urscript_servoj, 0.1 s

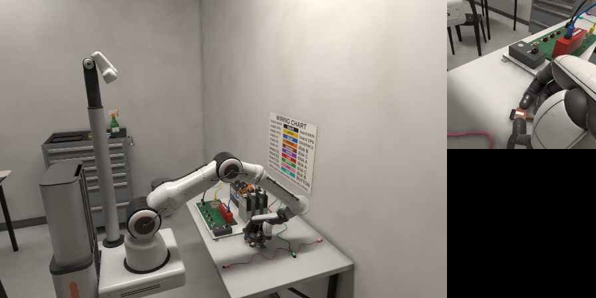R joints 0 59 70 -14 114 -151, 537 66 1, -46 -18 -87, -42 91 4, 6, tips 24 46 154, 26 85 156, 9 62 101, -14 57 91, -30 56 81. Torso joints 485. Base. Camera 33 -931 814, 33 90 -29, 94 -34 -1
servoj([0.0025, 1.0303, 1.2247, -0.2440, 1.9919, -2.6410])
rq_move(244)
set_thumb([0.024, 0.046, 0.154])
set_index([0.026, 0.085, 0.156])
set_middle([0.009, 0.062, 0.101])
set_ring([-0.014, 0.057, 0.091])
set_little([-0.030, 0.056, 0.081])
set_torso([0.485])
set_base([0.000, 0.000, 0.0000])

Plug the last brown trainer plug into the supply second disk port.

servoj([0.0026, 1.0305, 1.2199, -0.2474, 1.9983, -2.6427])
rq_move(255)
set_thumb([0.026, 0.064, 0.146])
set_index([0.028, 0.069, 0.148])
set_middle([0.009, 0.062, 0.097])
set_ring([-0.014, 0.057, 0.087])
set_little([-0.029, 0.057, 0.078])
